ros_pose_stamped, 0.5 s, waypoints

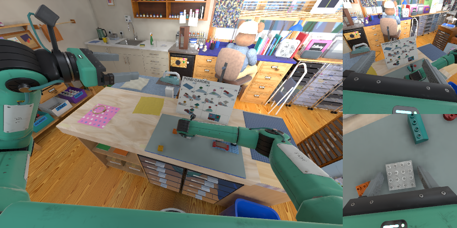R 631 -81 30, 46 -21 -87, -40 -91 0, 80. L 485 171 551, 72 -65 -26, -69 -70 -17, 110. Base. Camera 138 6 696, 71 4 -70, 6 -100 0
right_pose: {position: {x: 0.6309, y: -0.0810, z: 0.0300}, orientation: {x: 0.945, y: -0.199, z: 0.253, w: 0.056}}
right_gripper: {position: 0.0797}
left_pose: {position: {x: 0.4847, y: 0.1711, z: 0.5515}, orientation: {x: 0.713, y: -0.346, z: 0.586, w: 0.168}}
left_gripper: {position: 0.1100}
base: {forward: 0.0000, left: 0.0000, turn_left: 0.000}

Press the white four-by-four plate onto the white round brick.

right_pose: {position: {x: 0.6313, y: -0.0806, z: 0.0260}, orientation: {x: 0.943, y: -0.206, z: 0.255, w: 0.055}}
right_gripper: {position: 0.0397}
left_pose: {position: {x: 0.4846, y: 0.1718, z: 0.5514}, orientation: {x: 0.712, y: -0.347, z: 0.587, w: 0.168}}
base: {forward: 0.0005, left: -0.0004, turn_left: 0.000}
